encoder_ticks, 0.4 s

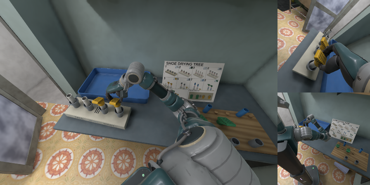R joints 24 43 -12 126 62 -89 1, 462 -152 1034, 2 4 -100, 76 65 4, 30, tips 15 24 124, 24 69 125, 7 69 125, -10 43 56, -22 41 51. Torso joints 756. Base. Head -37 48. Camera 116 -51 1476, 53 -40 -75, -60 -80 0
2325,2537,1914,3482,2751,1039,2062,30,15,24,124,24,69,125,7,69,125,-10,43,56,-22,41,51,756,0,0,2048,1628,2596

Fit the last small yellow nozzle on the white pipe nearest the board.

2293,2537,1911,3477,2733,1068,2046,16,18,52,115,22,55,121,6,56,120,-10,42,56,-21,41,51,756,0,0,2048,1628,2596
